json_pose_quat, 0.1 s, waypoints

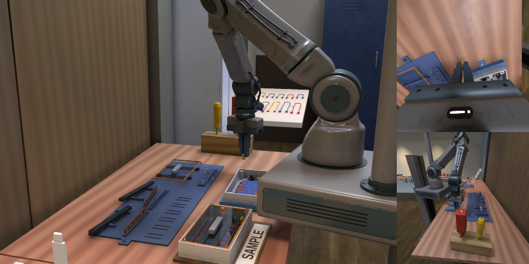R 383 -212 70, 0 0 -100, -100 8 0, 5. Base. Camera -146 1030 470, 48 -85 -24, -87 -49 0
{"arm": {"position": [0.383, -0.212, 0.070], "rotation": [0.001, 0.679, -0.734, -0.001], "gripper": 0.005}, "base": [0.000, 0.000, 0.000]}

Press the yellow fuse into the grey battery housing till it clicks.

{"arm": {"position": [0.383, -0.212, 0.069], "rotation": [0.002, 0.681, -0.732, 0.000], "gripper": 0.000}, "base": [-0.028, -0.002, 0.167]}
